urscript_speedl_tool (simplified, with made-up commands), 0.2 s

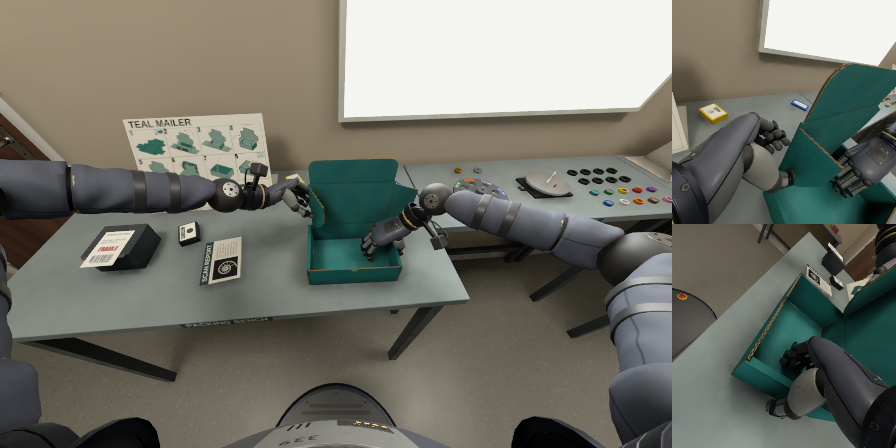R 137 540 366, 7 100 1, -100 7 -3, 59, tips 15 8 125, 21 81 126, 4 84 125, -12 86 121, -27 88 109. L -58 418 443, 77 63 -10, -15 3 -99, 35, tips 10 -20 124, 21 -70 125, 4 -70 125, -12 -70 122, -27 -73 109. Base. Head 0 48. Camera 1410, 0 74 67, 100 0 0

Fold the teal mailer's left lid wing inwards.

right: speedl(in_tool([0.000, 0.000, 0.000, 0.00, 0.00, 0.00]), a=5)
right: rq_move(77)
right: set_thumb([0.000, 0.000, 0.000])
right: set_index([-0.001, 0.006, 0.000])
right: set_middle([0.000, 0.000, 0.000])
right: set_ring([0.000, 0.000, 0.000])
right: set_little([0.000, 0.000, 0.000])
left: speedl(in_tool([0.015, -0.015, 0.011, 0.05, 0.08, -0.12]), a=5)
left: rq_move(167)
left: set_thumb([0.001, -0.045, -0.004])
left: set_index([0.000, -0.004, 0.000])
left: set_middle([0.000, -0.012, 0.000])
left: set_ring([0.000, 0.011, 0.000])
left: set_little([0.000, 0.007, 0.000])
set_base([0.000, 0.000, 0.00])
set_head([0.00, 0.00])
